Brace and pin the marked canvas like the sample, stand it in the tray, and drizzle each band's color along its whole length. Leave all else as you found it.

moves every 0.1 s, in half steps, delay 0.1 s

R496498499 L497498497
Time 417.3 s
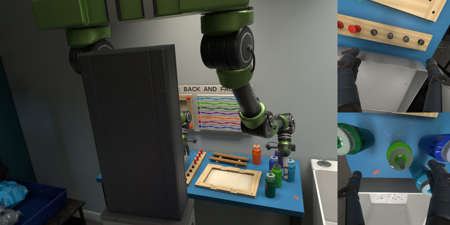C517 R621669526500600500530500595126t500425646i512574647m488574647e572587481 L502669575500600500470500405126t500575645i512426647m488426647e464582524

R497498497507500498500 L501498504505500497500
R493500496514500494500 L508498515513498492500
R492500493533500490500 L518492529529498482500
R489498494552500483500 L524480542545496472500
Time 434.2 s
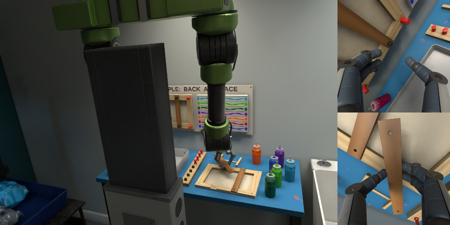C517 R558683570507600501401507492024t500480644i512521646m488521646e533603485 L488635638553564555512558420046t500532645i512469647m488469647e438601537

R424502389497582501500
R429502395497576501500
R441502416497562501500
R457502438497546501500
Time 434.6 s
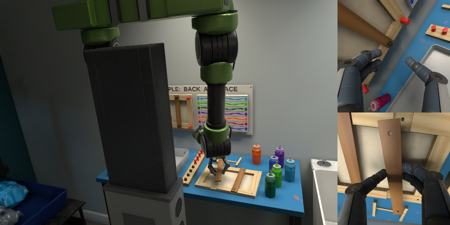C517 R546683553507600498407507536024t500480644i512521646m488521646e531604477 L488635637553564555512558420046t500532645i512469647m488469647e438601537

R476500465
R489500482498512499500
hold
R501500498500502500500
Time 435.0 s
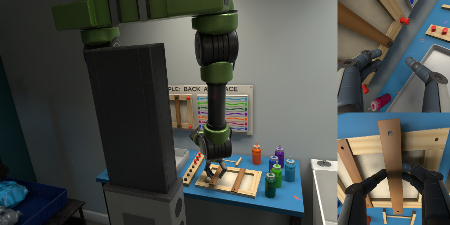C517 R543683548507600497412507546024t500480644i512521646m488521646e531605476 L488635638553564555512558420046t500532645i512469647m488469647e438601537

hold
hold
R506508506
R513518513
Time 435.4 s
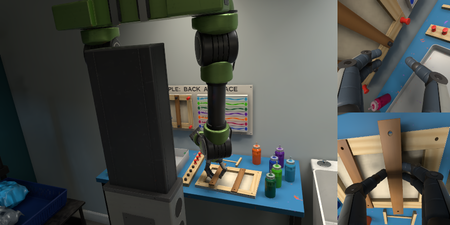C517 R543683549506600497412507547024t500480644i512521646m488521646e531604476 L488635638553564555512558420046t500532645i512469647m488469647e438601537

R515524518
R514524515t500517494i500483494
R509520511
R505516504
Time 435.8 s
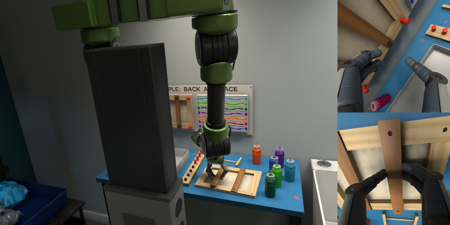C517 R545688552506600496412507547024t500480644i512521646m488521646e531604480 L488635638553564555512558420046t500532645i512469647m488469647e438601537

R500510500
R498506499 L499498496
R498504499
R499506497
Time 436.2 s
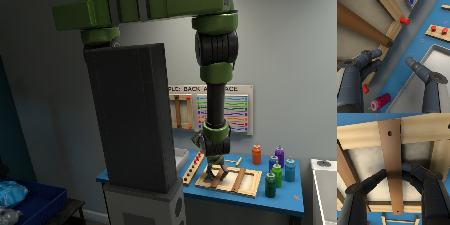C517 R545689552506600497412507547024t500480644i512521646m488521646e531604481 L488635637553564555512558420046t500532645i512469647m488469647e438601537

hold
hold
hold
Rt500514496i500487496m500487496
Rt500505499i500496499m500496499
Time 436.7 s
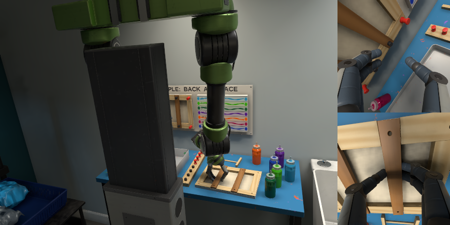C517 R545690552506600497412507547024t500480644i512521646m488521646e531604482 L488635637553564555512558420046t500532645i512469647m488469647e438601537

Rt500499500i500501500m500501500
Rt500498500i500502500m500502500
Rt500497500i500503500m500503500
Rt500496500i500504500m500504500
